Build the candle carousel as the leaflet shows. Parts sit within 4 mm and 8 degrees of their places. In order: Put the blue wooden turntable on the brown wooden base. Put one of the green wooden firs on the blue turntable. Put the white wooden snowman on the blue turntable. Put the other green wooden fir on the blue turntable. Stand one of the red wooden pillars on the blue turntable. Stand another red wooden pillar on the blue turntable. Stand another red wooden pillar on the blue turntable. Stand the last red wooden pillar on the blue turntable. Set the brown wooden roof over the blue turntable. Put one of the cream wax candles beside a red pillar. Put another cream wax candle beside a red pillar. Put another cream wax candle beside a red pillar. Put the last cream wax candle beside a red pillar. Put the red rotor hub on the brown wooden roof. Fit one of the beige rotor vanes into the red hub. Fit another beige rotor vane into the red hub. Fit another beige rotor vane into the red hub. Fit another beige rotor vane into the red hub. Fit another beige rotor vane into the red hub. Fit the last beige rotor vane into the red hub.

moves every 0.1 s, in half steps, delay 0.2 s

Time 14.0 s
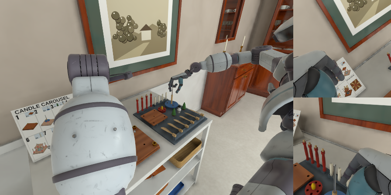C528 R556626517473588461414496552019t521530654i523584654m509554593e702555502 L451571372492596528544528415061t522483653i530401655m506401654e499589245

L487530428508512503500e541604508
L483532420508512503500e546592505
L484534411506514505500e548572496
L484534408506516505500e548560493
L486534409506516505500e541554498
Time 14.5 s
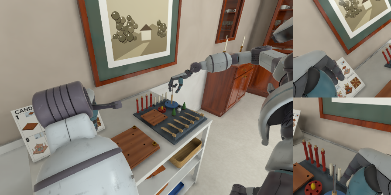C528 R556626517473588461414497552019t521531654i523585654m509554593e703555502 L448577354492593536534537413062t522483653i530401654m506401654e511606240

L484532415508514503500
L484532421506514502500
L485528426506514502500
L488526433505512504500
L490524440503510502500
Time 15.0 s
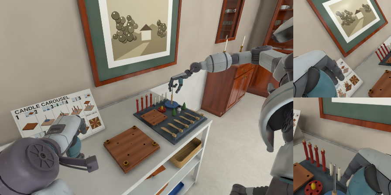C528 R556626517473588461414497552019t521531654i523585654m509554593e702555502 L444585331493589545520545413062t522483653i530401654m506401654e522621239

L491520448503510502500
L491518456504508501500
L492516464502506501500
L495512474500504500500
L498506483500504500500
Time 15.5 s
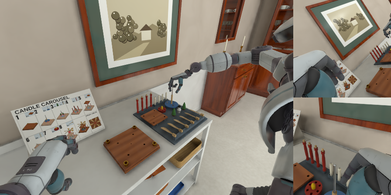C528 R556626517473588461414497552019t521531654i523585654m509554593e702555502 L441590316494586551511551415062t522483653i530401654m506401654e526625239

R500500500 L499504492
hold
hold
R500502500
R498510496
R493520492500502500500
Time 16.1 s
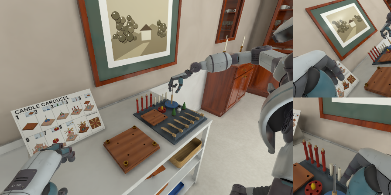C528 R556626517473588461414497552019t521531654i523585654m509554593e702555502 L440592312495586551508551415062t522483653i530401654m506401654e527626239

R490530487
R489536484
R491534486
R493524490
R496512495
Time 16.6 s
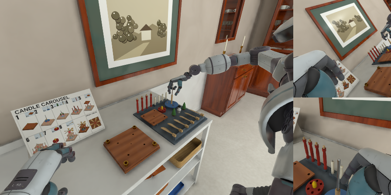C528 R554632515473588461415497552019t521531654i523585654m509554593e700556502 L440592312495586551508551415062t522483653i530401654m506401654e527625239

hold
hold
Rt500503500
Rt500507500i500497501
hold
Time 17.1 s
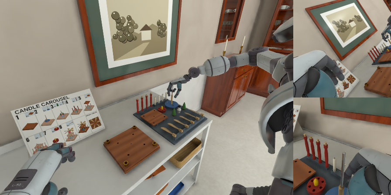C528 R553635513473588462415497552019t521531654i523585654m509554593e699557503 L440592312495586551508551415062t522483653i530401654m506401654e527625239

Rt500506499i501496500
Rt500505500i501494500
Rt500505500i501493500
hold
Rt500505500i501494500
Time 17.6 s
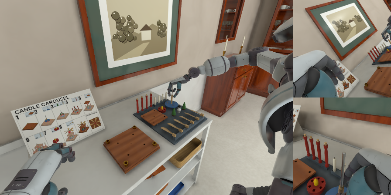C528 R553635513473588462415497552007t522539653i523580655m509554593e699557503 L440592312495586551508551415062t522483653i530401654m506401654e527625239

Rt500505500i501494500
Rt500504498i501494498m500500499
Rt500509496i501490496m500500496
Rt501514494i502485494
Rt502515495m500500496
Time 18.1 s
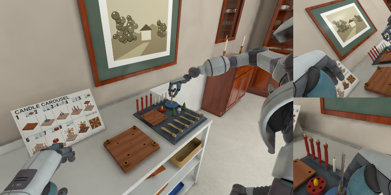C528 R553635513473588462415497552001t522543653i524573655m509554593e699557503 L440592312495586551508551415062t522483653i530401654m506401654e527625239

Rm500500496
Rm500500496
Rm500500496
Rm500500496
R500496500
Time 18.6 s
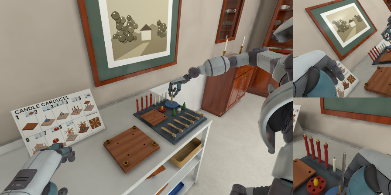C528 R553636513473588462415497552000t521544652i524572654m509554586e699557503 L440592312495586551508551415062t522483653i530401654m506401654e527625239

R500486500m500500496
R498474499e500486500
R491460488
R480450473m500501498
R464456448
